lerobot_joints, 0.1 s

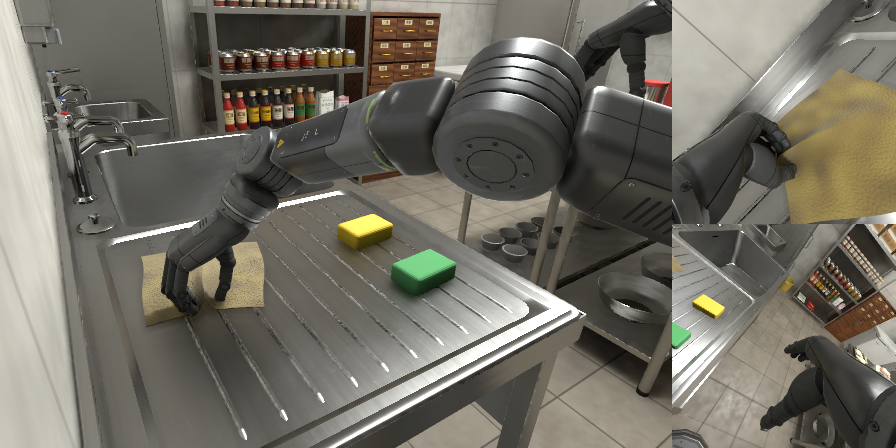R joints 127 17 -81 99 -93 98 -99, 437 8 1167, 0 0 -100, 100 0 0, 96, tips 15 -12 123, 21 106 124, 4 106 125, -13 107 122, -28 104 102. L joints -62 142 20 48 104 -56 83, 600 596 910, 0 0 -100, -25 -97 -1, 25, tips 15 -26 125, 21 -66 125, 4 -65 125, -12 -63 122, -28 -64 109. Torso joints 243. Camera 66 716 1281, 76 -48 -44, -53 -85 2
{"right_j1.pos": 127.2, "right_j2.pos": 17.2, "right_j3.pos": -81.4, "right_j4.pos": 99.1, "right_j5.pos": -93.4, "right_j6.pos": 97.8, "right_j7.pos": -98.7, "right_grip.pos": 100, "right_thumb_x.pos": 14.9, "right_thumb_y.pos": -12.0, "right_thumb_z.pos": 123.1, "right_index_x.pos": 21.1, "right_index_y.pos": 105.6, "right_index_z.pos": 124.2, "right_middle_x.pos": 3.9, "right_middle_y.pos": 106.3, "right_middle_z.pos": 125.3, "right_ring_x.pos": -12.6, "right_ring_y.pos": 106.7, "right_ring_z.pos": 121.6, "right_little_x.pos": -28.2, "right_little_y.pos": 104.3, "right_little_z.pos": 102.2, "left_j1.pos": -61.8, "left_j2.pos": 141.9, "left_j3.pos": 19.7, "left_j4.pos": 48.5, "left_j5.pos": 103.8, "left_j6.pos": -55.8, "left_j7.pos": 82.6, "left_grip.pos": 26, "left_thumb_x.pos": 14.8, "left_thumb_y.pos": -25.6, "left_thumb_z.pos": 124.5, "left_index_x.pos": 20.8, "left_index_y.pos": -65.5, "left_index_z.pos": 125.5, "left_middle_x.pos": 4.2, "left_middle_y.pos": -65.0, "left_middle_z.pos": 124.9, "left_ring_x.pos": -12.4, "left_ring_y.pos": -62.6, "left_ring_z.pos": 121.7, "left_little_x.pos": -27.8, "left_little_y.pos": -63.7, "left_little_z.pos": 109.3, "t1.pos": 242.8}

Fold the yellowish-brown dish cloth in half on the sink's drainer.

{"right_j1.pos": 127.2, "right_j2.pos": 17.1, "right_j3.pos": -81.4, "right_j4.pos": 99.0, "right_j5.pos": -93.4, "right_j6.pos": 97.8, "right_j7.pos": -98.8, "right_grip.pos": 100, "right_thumb_x.pos": 14.9, "right_thumb_y.pos": -12.0, "right_thumb_z.pos": 123.1, "right_index_x.pos": 21.1, "right_index_y.pos": 105.6, "right_index_z.pos": 124.3, "right_middle_x.pos": 3.9, "right_middle_y.pos": 106.3, "right_middle_z.pos": 125.3, "right_ring_x.pos": -12.6, "right_ring_y.pos": 106.7, "right_ring_z.pos": 121.6, "right_little_x.pos": -28.2, "right_little_y.pos": 104.3, "right_little_z.pos": 102.2, "left_j1.pos": -62.2, "left_j2.pos": 141.8, "left_j3.pos": 19.8, "left_j4.pos": 48.3, "left_j5.pos": 104.0, "left_j6.pos": -55.7, "left_j7.pos": 82.5, "left_grip.pos": 17, "left_thumb_x.pos": 14.8, "left_thumb_y.pos": -30.6, "left_thumb_z.pos": 124.5, "left_index_x.pos": 20.8, "left_index_y.pos": -60.5, "left_index_z.pos": 125.5, "left_middle_x.pos": 4.2, "left_middle_y.pos": -61.0, "left_middle_z.pos": 124.9, "left_ring_x.pos": -12.4, "left_ring_y.pos": -57.6, "left_ring_z.pos": 121.7, "left_little_x.pos": -27.8, "left_little_y.pos": -58.7, "left_little_z.pos": 109.3, "t1.pos": 242.6}
